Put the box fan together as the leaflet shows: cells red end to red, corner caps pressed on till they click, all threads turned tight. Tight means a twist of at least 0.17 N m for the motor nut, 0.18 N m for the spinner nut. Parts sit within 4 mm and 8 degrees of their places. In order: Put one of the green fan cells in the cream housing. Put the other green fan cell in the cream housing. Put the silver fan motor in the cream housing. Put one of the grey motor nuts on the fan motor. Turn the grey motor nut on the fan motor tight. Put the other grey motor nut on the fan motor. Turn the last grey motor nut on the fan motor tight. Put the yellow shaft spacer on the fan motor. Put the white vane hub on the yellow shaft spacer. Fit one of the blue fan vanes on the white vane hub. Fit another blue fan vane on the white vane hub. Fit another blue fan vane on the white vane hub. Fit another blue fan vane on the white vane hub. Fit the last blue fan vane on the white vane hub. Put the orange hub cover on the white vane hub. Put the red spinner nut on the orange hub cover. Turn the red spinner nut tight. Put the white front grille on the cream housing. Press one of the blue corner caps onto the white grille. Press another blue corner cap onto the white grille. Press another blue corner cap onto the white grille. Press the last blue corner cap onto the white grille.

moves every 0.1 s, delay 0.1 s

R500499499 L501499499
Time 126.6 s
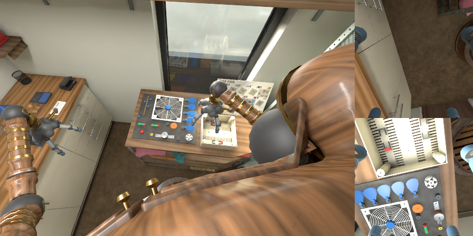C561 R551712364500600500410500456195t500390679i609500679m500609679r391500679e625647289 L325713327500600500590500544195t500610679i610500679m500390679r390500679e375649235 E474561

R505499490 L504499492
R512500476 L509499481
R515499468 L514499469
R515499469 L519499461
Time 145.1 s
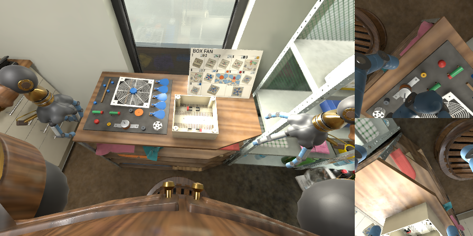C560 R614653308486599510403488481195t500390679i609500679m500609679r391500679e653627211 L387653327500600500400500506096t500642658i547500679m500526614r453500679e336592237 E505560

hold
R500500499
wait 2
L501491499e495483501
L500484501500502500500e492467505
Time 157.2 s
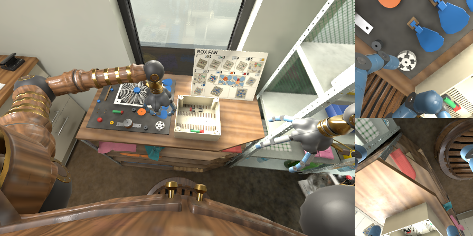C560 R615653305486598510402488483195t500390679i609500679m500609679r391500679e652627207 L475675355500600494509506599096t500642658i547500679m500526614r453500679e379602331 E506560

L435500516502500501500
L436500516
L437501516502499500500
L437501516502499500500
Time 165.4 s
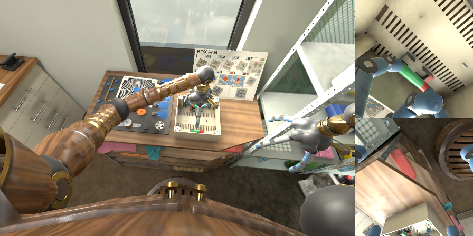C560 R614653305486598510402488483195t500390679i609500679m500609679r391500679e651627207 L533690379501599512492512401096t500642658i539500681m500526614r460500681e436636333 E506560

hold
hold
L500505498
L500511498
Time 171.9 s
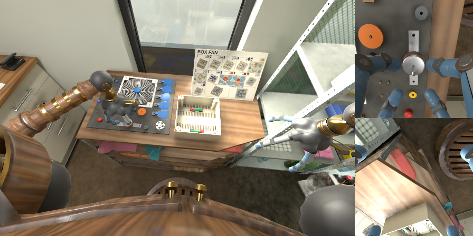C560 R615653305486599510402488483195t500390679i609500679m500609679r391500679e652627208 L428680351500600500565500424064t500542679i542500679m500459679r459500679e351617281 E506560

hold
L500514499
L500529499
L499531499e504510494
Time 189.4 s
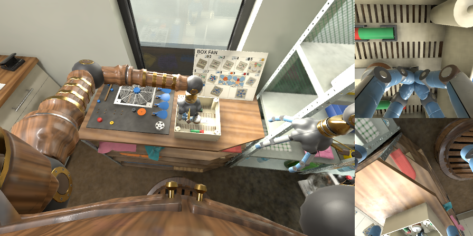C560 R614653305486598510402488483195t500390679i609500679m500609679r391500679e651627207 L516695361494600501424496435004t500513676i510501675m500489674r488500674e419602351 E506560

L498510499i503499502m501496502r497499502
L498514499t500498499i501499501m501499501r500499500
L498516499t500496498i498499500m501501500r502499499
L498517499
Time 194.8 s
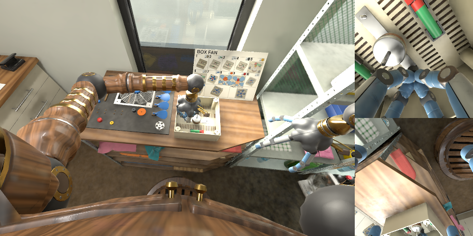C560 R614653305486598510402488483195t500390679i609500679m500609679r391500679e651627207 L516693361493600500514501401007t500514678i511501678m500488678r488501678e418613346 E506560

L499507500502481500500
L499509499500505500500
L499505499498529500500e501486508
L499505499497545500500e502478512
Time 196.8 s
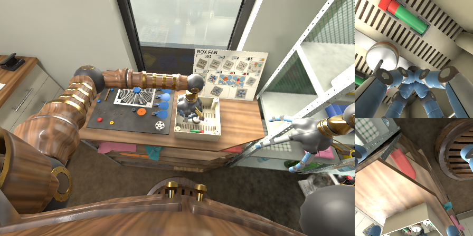C560 R614653305486598510402488483195t500390679i609500679m500609679r391500679e651627207 L516693361493600501484500401007t500514678i511500678m500487678r488501678e418607348 E506560

L499500499503453500500
L499504499503469500500
L499509499
L499507499500515500500e502493504
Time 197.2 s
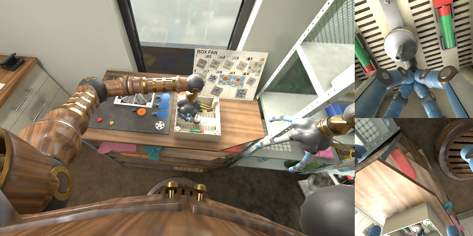C560 R615653305486598510402488483195t500390679i609500679m500609679r391500679e651627207 L516694361493600500539503408007t500514678i510500677m500488678r488501678e418617344 E506560

L499504499498538500500e502480511
L499504499496548500500r503499499e503478512
L499504499496550501500e504479511
L498504499496550501500e504479510
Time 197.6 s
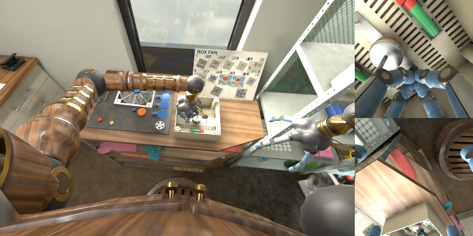C560 R615653305486598510402488483195t500390679i609500679m500609679r391500679e651627208 L516695361493600501485500401006t500514678i510501677m499488677r489502678e418610348 E506560

L498504498496550500500e504480509
L499504498496550500500e504481508
L499504498496550500500e506481508
L499504498496547501500e507484507
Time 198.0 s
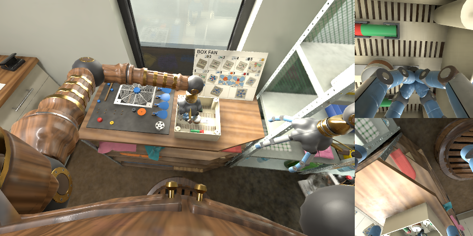C560 R615653305486598510402488483195t500390679i609500679m500609679r391500679e651627208 L516695361494600501421496439006t500514678i510501677m499489677r489501678e419600352 E506560

L498504498497529501500e505491504
L498504498499510500500
Lt500497499
Lt500494498i493499497m502506497r507499496
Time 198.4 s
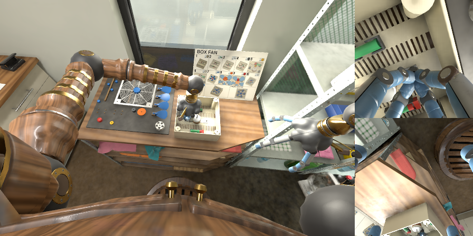C560 R614653305486598510402488483195t500390679i609500679m500609679r391500679e651627208 L516695361493600501405494469006t500514678i510501677m499489677r489501678e420595354 E506560

L498504498499501500500t500492496i491499495m502509495r509499494
L498499498t500498499i498499499m502501499r501499499
L498495498500497500500
L499494499501479500500i499500499m502502499
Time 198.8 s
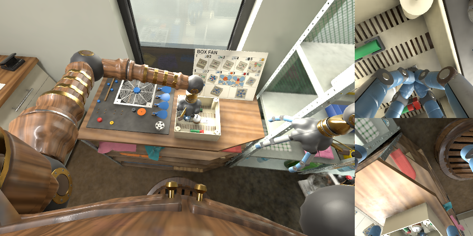C560 R614653305486598510402488483195t500390679i609500679m500609679r391500679e651627207 L516694361493600501405494469006t500513678i510500677m499488677r489501678e420595353 E506560

L499496499503461500500i498500499r502500499e498514495
L499499499504453500500e498517494
L500500499503452499500
L499500499503452499500e498520492
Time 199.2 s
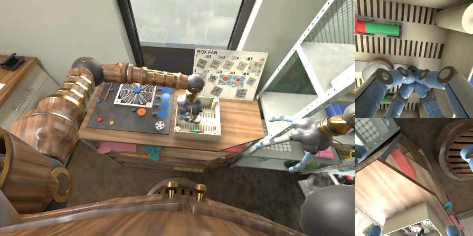C560 R614653305486598510402488483195t500390679i609500679m500609679r391500679e651627207 L516693361493600501439496421007t500513678i511500678m500487678r489501678e419600352 E506560

L499500499504451500500
L499500499504451500500e500521491
L499500499504451499500
L499499499504452500500e500522489
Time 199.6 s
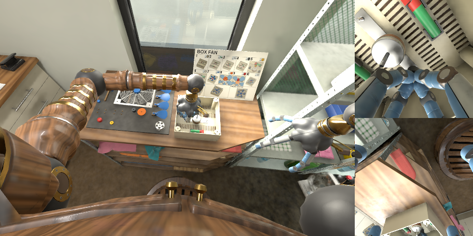C560 R614653305486598510402488483195t500390679i609500679m500609679r391500679e651627207 L516693361493600501511501401007t500513678i511500678m500487678r489501678e418609347 E506560

L499499499503452500500
L499501500503455500500e502521488
L499506499503473500500
L499509499501495500500
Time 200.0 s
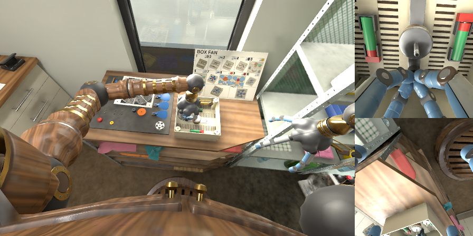C560 R615653305486598510402488483195t500390679i609500679m500609679r391500679e651627207 L516694361493600500572505430007t500513678i511500678m500487678r489501678e418620342 E506560

L499507499499521500500
L499505498498542500500e500480512
L499505498497550500500e501475515
L498505498496551501500e503477513
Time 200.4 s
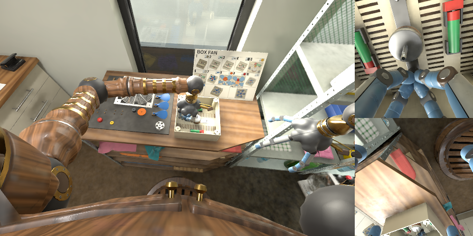C560 R615653305486598510402488483195t500390679i609500679m500609679r391500679e651627208 L516695361494600502539504408007t500513678i510500677m499487678r488501678e418617344 E506560

L498505498496550501500e504479511
L498505498496550501500e504480510
L498504498495550500500e504479510
L498504498495550500500e505480509
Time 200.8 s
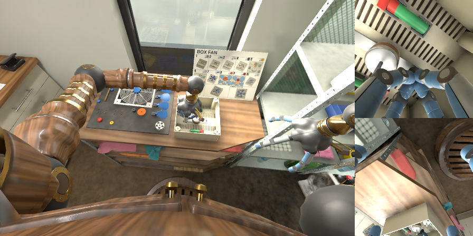C560 R614653305486598510402488483195t500390679i609500679m500609679r391500679e651627208 L516695361493600502465499406006t500514678i509500677m499488677r489501678e419606349 E506560

L498505498496550501500e506482508
L498505498496550501500e507483507
L498503498496545501500e506484506
L498499498498527501500m502502500
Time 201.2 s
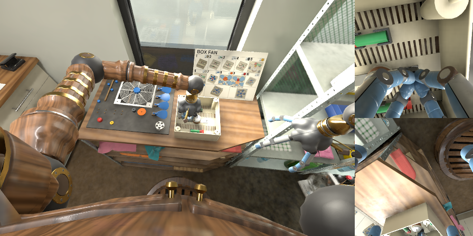C560 R614653305486598510402488483195t500390679i609500679m500609679r391500679e651627208 L516695361493600501411495455006t500514678i510500677m499488677r489501677e420597353 E506560

L498495498499504500500
L499494498501479500500
L499497499503460500500e498513496
L499499499503452499500
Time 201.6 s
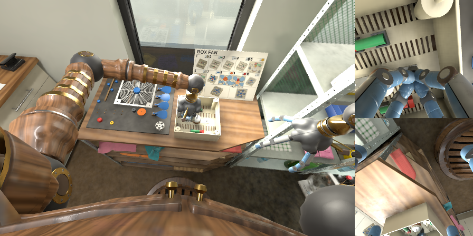C560 R614653305486599510402488483195t500390679i609500679m500609679r391500679e651627207 L516693361493600501415494448007t500514678i510500677m500487678r489501678e420595353 E506560

L499499499503451499500e497519493
L499500499503452500500
L499500499504452500500
L499500499504451500500m502503498e499521491
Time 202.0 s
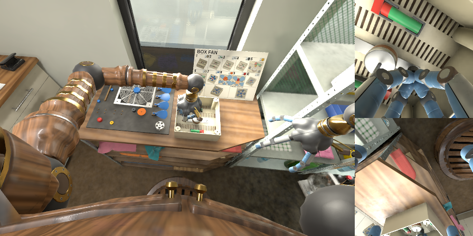C560 R615653305486599510402488483195t500390679i609500679m500609679r391500679e651627207 L516693361493600500474498403007t500514678i510500677m500487678r489501678e418604350 E506560

L499499499504451500500
L499500499504452500500e500522489
L499500499504452499500e501521489
L499501499504456499500
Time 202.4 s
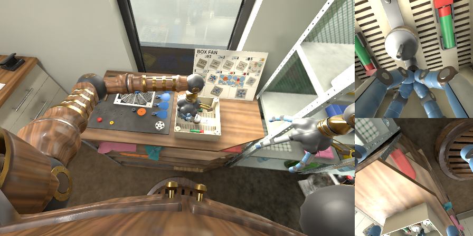C560 R614653305486598510402488483195t500390679i609500679m500609679r391500679e651627207 L516693361493600500548504412007t500514678i510500678m500487678r489501678e418614345 E506560

L499506499502474500500
L499509499500497500500
L499506499499523500500e502488507
L499505499498542501500e502478513
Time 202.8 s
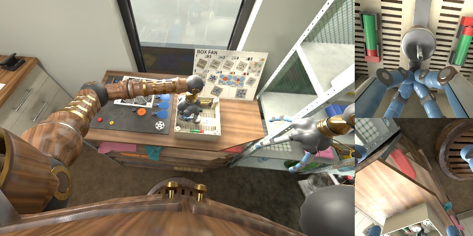C560 R615653305486598510402488483195t500390679i609500679m500609679r391500679e651627208 L516695361494600500569505427007t500514678i510500677m500487678r489501677e418620342 E506560

L499505499497549501500e502477513
L499505499496550500500t500497499m502503499r503499499e502478512
L498505499496550500500t500493496i492499496m501510495r509499495e503479511
L498504498496550501500t500488493i486499491m502516491r515499490e505480510
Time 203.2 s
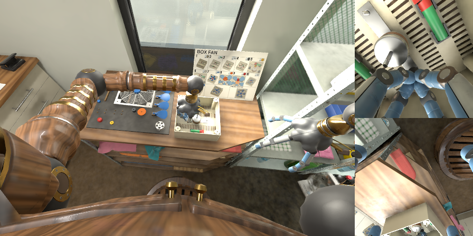C560 R615653305486598510402488483195t500390679i609500679m500609679r391500679e651627208 L516695361493600501503501400006t500514679i509501677m499488677r489502678e418610348 E506560

L498504498496550501500t500489494i486499492r514499491e505480509
L498504498495550500500i487499492m501514492r513499492e505481508
L498504498495550500500m501515492e505482507
L498504498496550501500e506483507
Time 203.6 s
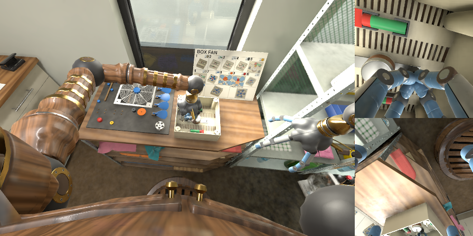C560 R614653305486598510402488483195t500390679i609500679m500609679r391500679e651627208 L516695361494600501433496426004t500513678i508501676m499489676r490501677e419600352 E506560

L498503498497546501500t500490494i488499493m501514493e506485506
L497498498498527501500
L497494498499504501500r512499493
L498494499501479500500t500491495m501513492e499503499
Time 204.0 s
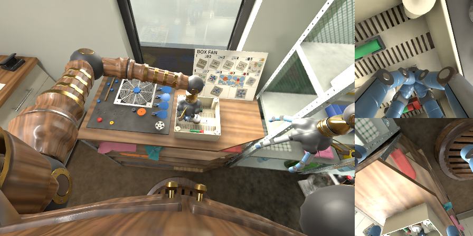C560 R614653305486598510402488483195t500390679i609500679m500609679r391500679e651627207 L516694361493600501405494468004t500513678i509501676m499489677r490501677e421593354 E506560

L499497499503460499500t500492495i489499493m501513492r511499493e498512496
L500499499503452499500i489499494m501513493
L499499499503451500500m501512493r511499494e498520493
L499500499504451500500
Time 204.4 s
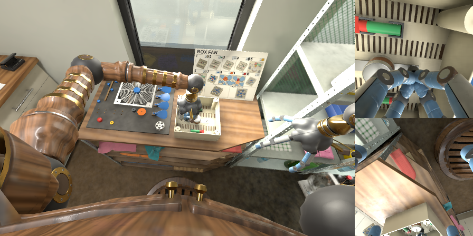C560 R614653305486598510402488483195t500390679i609500679m500609679r391500679e651627207 L516693361493600500441496420004t500513678i509501677m499489677r490501677e419598352 E506560

L499500499504451500500e499520492
L499500499504452499500t500497498i497499498m501505498r503499498
L499500499504452499500t500499499i500500499m500502499r501499499e499520491
L499500499503451500500r501499499
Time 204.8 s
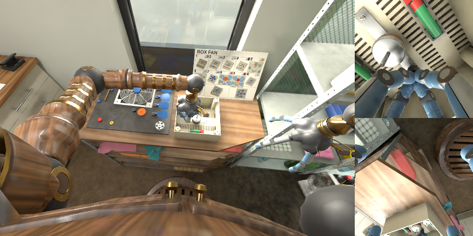C560 R614653305486598510402488483195t500390679i609500679m500609679r391500679e651627207 L516693361493600501512501401006t500514678i509501677m499488678r489501677e418608348 E506560

L499499499503452500500i499500499e501523489
L499500499504457500500
L499500499503475500500
L499500499501492500500
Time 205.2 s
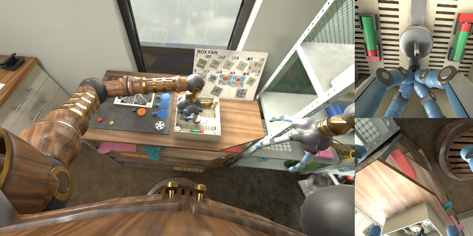C560 R615653305486598510402488483195t500390679i609500679m500609679r391500679e651627207 L516693361493600500572505431007t500514678i510501677m499488678r489501677e418617343 E506560

hold
hold
L499505499t500497499e501499501
L499509499500504500500i498500499e501499501
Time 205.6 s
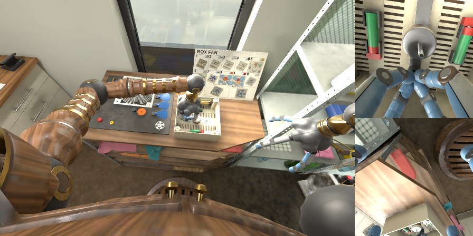C560 R614653305486598510402488483195t500390679i609500679m500609679r391500679e651627207 L516694361493600501574506433007t500514678i510501677m499488678r489501677e418619343 E506560

L500506499499521500500e501491505
L500505499497540500500t500495497i495499498m501506497r505499497e501482510
L499505499496548500500t500491495i489500494m501513493r511499493e502479511
L499505498496550500500t500489494i485499492m502516491r515499491e503479511
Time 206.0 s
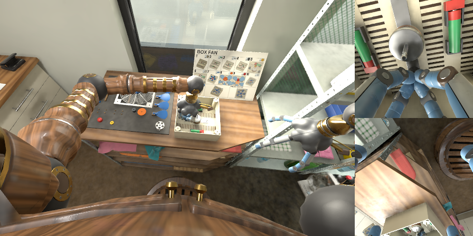C560 R615653305486598510402488483195t500390679i609500679m500609679r391500679e651627208 L516695362493600501541504409005t500513678i509501676m498488677r489501677e418614346 E506560

L499504498496550500500t500489494m502516491e504480510
L499504498496549501500r514498492e504481509
L498504498495550500500e504482508
L498504498495550500500t500490494i488499492m502514492r513498492e504482508
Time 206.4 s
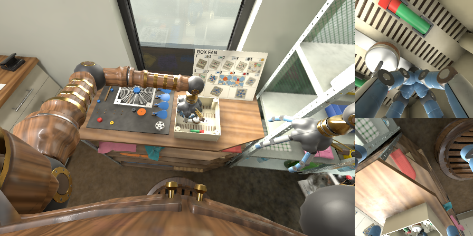C560 R614653305486598510402488483195t500390679i609500679m500609679r391500679e651627208 L516695361493600502467499406004t500513678i508501676m498490677r490502677e419604350 E506560

L498504498496549500500i489499493m502513493r512498493e505483507
L498504498496549501500t500491495e505484506
L498503498496546501500e507484506
L498499498497529501500
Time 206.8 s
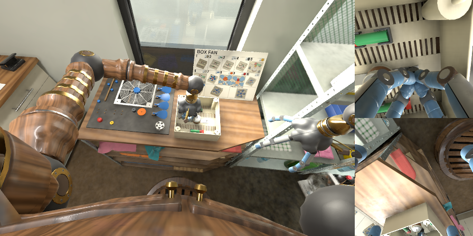C560 R614653305486598510402488483195t500390679i609500679m500609679r391500679e651627208 L516695361493600501411495454004t500513678i508501676m499490677r490502677e421595354 E506560

L498495498499507500500t500494497i493499496m501509496r508498496
L499494499501482500500t500493496i492500495m501511494r509499495
L499496499503462500500t500492495i490500494m501512493r510499494e498512496
L499499499503454500500t500499501i503500502m501499501r498499502e498516495
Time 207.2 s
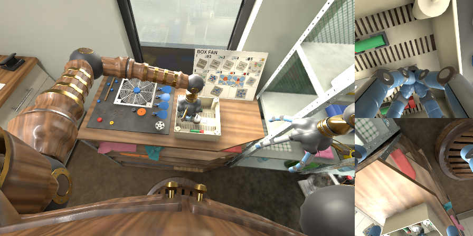C560 R614653305486599510402488483195t500390679i609500679m500609679r391500679e651627207 L516693361493600501414494450005t500513678i509500677m499489678r490501677e421593354 E506560

L499500499503452499500t500498499i499500499m501503498r502499499
L499500499504451499500t500493496i493500496m501509495r508499495e497519493
L499499499504451500500t500498499i501500501m501501500r500499500
L499500499503451500500i502500502e499520492
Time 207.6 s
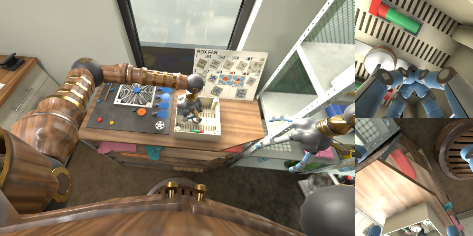C560 R615653305486599510402488483195t500390679i609500679m500609679r391500679e651627207 L516693361493600501471499404005t500513678i510500677m499488678r490501677e419601351 E506560

L499500499503452499500r499499501
L499499499504452500500e499522490
L499500499504451500500
L499501499504454500500e501521489
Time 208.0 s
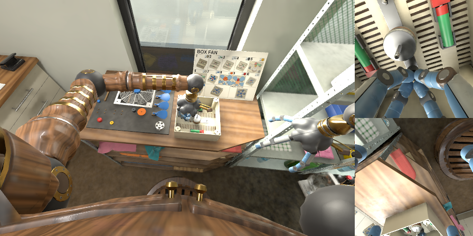C560 R615653305486598510402488483195t500390679i609500679m500609679r391500679e651627207 L516693361493600500545503411008t500514679i512500679m500486679r488500679e418610347 E506560

L499505499503471500500
L499509499501492500500
L499507499499518500500
L498506498497539501500t500498500e502482511
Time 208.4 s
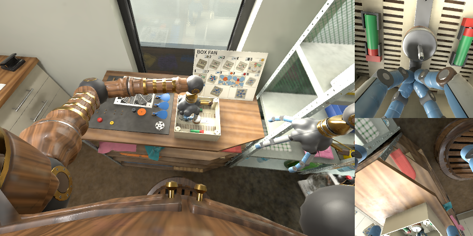C560 R615653305486598510402488483195t500390679i609500679m500609679r391500679e651627207 L516695361494600501570505429007t500514679i511500678m499487679r488500679e418617344 E506560

L498506498497548501500i502500501e503477513
L498506498496550501500e503478511
L498506498496550501500m501502500e504480510
L498506498496550501500m502502500e505481509
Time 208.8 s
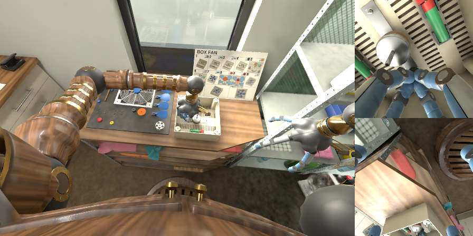C560 R614653305486598510402488483195t500390679i609500679m500609679r391500679e651627208 L516695361493600501506502400006t500513680i511500678m499487679r488500679e418608349 E506560

L498506498496550501500i503499502e505480509
L498506498496550501500e506482508
L498506498495550501500m503501500e506484507
L498506498495550501500i503499502e507484506
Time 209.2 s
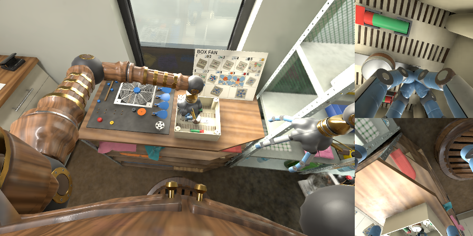C560 R615653305486598510402488483195t500390679i609500679m500609679r391500679e651627208 L516695361494600502436497423005t500513680i511500678m498489679r487501679e420598353 E506560

L498505498496548501500i503499503m504501500e508484506
L498501498498531501500i504500503m502501500
L498496498499509500500m501501499r501499500
L498496498500485500500
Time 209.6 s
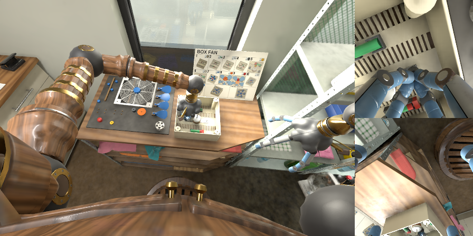C560 R614653305486598510402488483195t500390679i609500679m500609679r391500679e651627207 L516694361493600501405494468007t500513680i511499679m500487680r487500679e422591355 E506560

L499497499502464500500i500501500m500501499e499510497
L499499499503455500500t500499499i498500499
L499499499504452500500i498500498
L499500499504451500500e497519493
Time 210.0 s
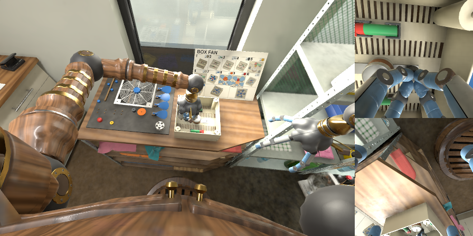C560 R614653305486599510402488483195t500390679i609500679m500609679r391500679e651627207 L516693361493600500436496423006t500513679i514500680m501487679r488500679e420595353 E506560

L499500499504451500500
L499499499504452499500e497520492
L499500499504452499500
L499500499503451500500e499520491
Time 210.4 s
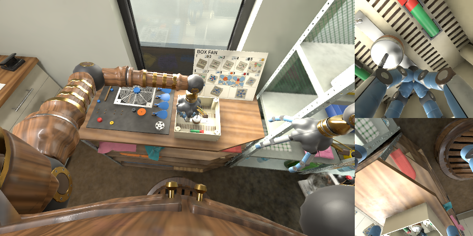C560 R614653305486598510402488483195t500390679i609500679m500609679r391500679e651627207 L516693361493600501507501400006t500513679i513500679m500487679r488500679e418604350 E506560

L499500499503451500500
L499500499504453500500e500521490
L499504499503469500500
L499509499
